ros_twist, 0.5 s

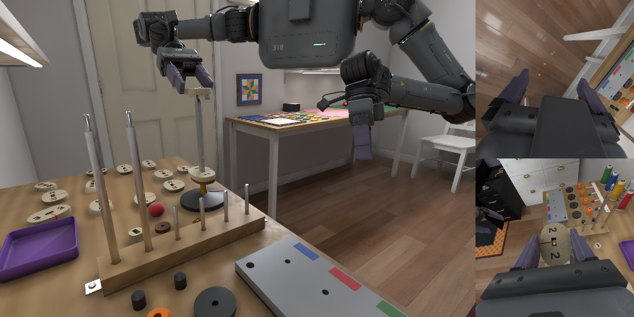R 493 -135 286, 42 73 -54, 87 -50 0, 57. L 329 224 123, 31 18 -93, 95 -10 30, 94. Base. Camera 962 201 297, -85 -42 -31, -44 90 -2

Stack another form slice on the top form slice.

right_twist: {linear: {x: 0.000, y: 0.001, z: -0.091}, angular: {x: 0.00, y: 0.00, z: 0.00}}
right_gripper: {position: 0.052}
left_twist: {linear: {x: 0.000, y: 0.000, z: 0.000}, angular: {x: 0.00, y: 0.00, z: 0.00}}
left_gripper: {position: 0.094}
cmd_vel: {linear: {x: 0.000, y: 0.000}, angular: {z: 0.000}}
